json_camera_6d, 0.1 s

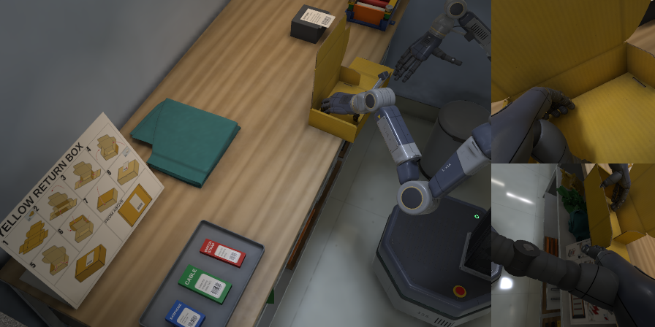R 623 -333 1740, 8 56 83, -83 50 -26, 96, tips 122 1 31, 25 136 105, 4 154 102, -16 137 105, -33 115 94. L 322 -172 1627, 12 36 93, 85 44 -29, 84, tips 14 3 124, 21 -95 126, 4 -95 125, -13 -97 122, -28 -95 107. Base. Camera 2008, -1 -61 -79
{"right": {"position": [0.623, -0.333, 1.740], "rotation": [0.557, 0.662, -0.501, -0.826, 0.500, -0.258], "gripper": 0.096, "thumb": [0.122, 0.001, 0.031], "index": [0.025, 0.136, 0.105], "middle": [0.004, 0.154, 0.102], "ring": [-0.016, 0.137, 0.105], "little": [-0.033, 0.115, 0.094]}, "left": {"position": [0.322, -0.172, 1.627], "rotation": [0.512, -0.822, 0.248, 0.850, 0.443, -0.285], "gripper": 0.084, "thumb": [0.014, 0.003, 0.124], "index": [0.021, -0.095, 0.126], "middle": [0.004, -0.095, 0.125], "ring": [-0.013, -0.097, 0.122], "little": [-0.028, -0.095, 0.107]}, "base": [0.000, 0.000, 0.000]}

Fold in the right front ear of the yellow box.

{"right": {"position": [0.610, -0.310, 1.725], "rotation": [0.565, 0.651, -0.507, -0.821, 0.507, -0.263], "gripper": 0.096, "thumb": [0.122, 0.000, 0.032], "index": [0.025, 0.138, 0.103], "middle": [0.004, 0.153, 0.102], "ring": [-0.017, 0.138, 0.105], "little": [-0.034, 0.115, 0.094]}, "left": {"position": [0.324, -0.165, 1.637], "rotation": [0.507, -0.828, 0.241, 0.848, 0.429, -0.311], "gripper": 0.082, "thumb": [0.012, 0.002, 0.124], "index": [0.021, -0.095, 0.125], "middle": [0.004, -0.095, 0.125], "ring": [-0.015, -0.101, 0.122], "little": [-0.028, -0.097, 0.107]}, "base": [0.000, 0.000, 0.000]}
